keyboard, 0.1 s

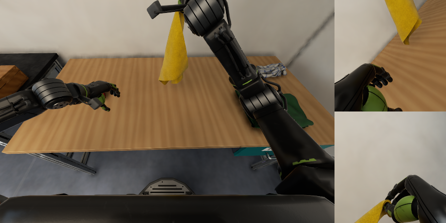R 50 139 530, -3 64 77, -3 -77 64, 0, tips 17 44 122, 20 58 125, 2 49 127, -13 47 122, -27 49 109. L -235 419 352, 6 99 16, -34 17 -92, 60, tips 15 -10 125, 21 -84 126, 4 -85 125, -12 -85 122, -27 -87 109. Base. Head 0 54. Camera 1388, 0 81 58, 100 0 0

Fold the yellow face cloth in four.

L> x1 B -7 16 0.3
